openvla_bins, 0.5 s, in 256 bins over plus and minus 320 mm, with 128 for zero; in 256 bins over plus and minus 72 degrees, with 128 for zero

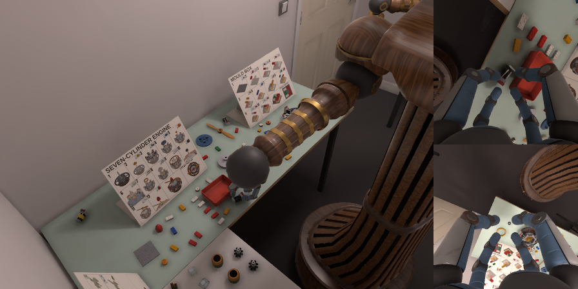R 721 -404 1546, 9 71 70, -90 36 -26, 43, tips 0 -32 179, 32 0 179, 0 31 179, -32 0 179. L 108 202 1377, -28 68 67, -82 19 -54, 50, tips 0 42 179, 29 0 179, 0 -27 179, -29 0 179. Base. Camera 1965, -9 -71 -70

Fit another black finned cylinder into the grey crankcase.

128 128 128 128 128 128 56 128 128 128 128 128 128 128 128 128 128 128 128 129 135 135 128 128 128 65 128 128 128 128 128 128 128 128 128 128 128 128 128 128 128
